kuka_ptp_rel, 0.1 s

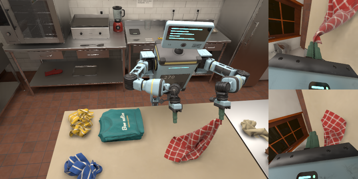R joints 113 35 -86 99 67 -83 -25, 587 -154 1152, 57 0 -82, -82 0 -57, 0. L joints 110 36 -81 100 -114 84 -29, 587 166 1150, 56 -1 -83, -83 2 -56, 2. Torso joints 489. Base. Camera 1205 -514 2004, -74 10 -67, 11 99 3

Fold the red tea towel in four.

R: PTP_REL {A1 0.00, A2 -0.70, A3 0.15, A4 -0.49, A5 0.62, A6 -1.28, A7 2.00}
R: GRIP(7.0)
L: PTP_REL {A1 -0.35, A2 0.77, A3 0.15, A4 -0.05, A5 0.96, A6 0.02, A7 -0.76}
L: GRIP(0.0)
